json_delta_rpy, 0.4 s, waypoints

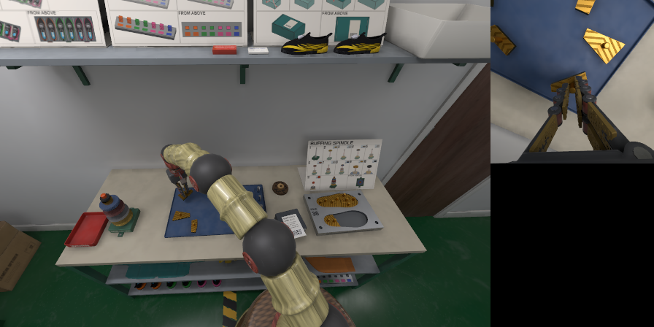R 755 295 88, 0 0 -100, -34 94 0, 10. Base. Camera 61 174 949, 66 -21 -72, -30 -95 1

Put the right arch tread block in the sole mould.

{"arm": {"position": {"x": -49.3, "y": -99.7, "z": 46.3}, "rotation": {"roll": 0.1, "pitch": 0.1, "yaw": -15.7}, "grip": 0.05}, "base": {"forward": 0.2, "left": 0.1, "turn_left": 0.0}}
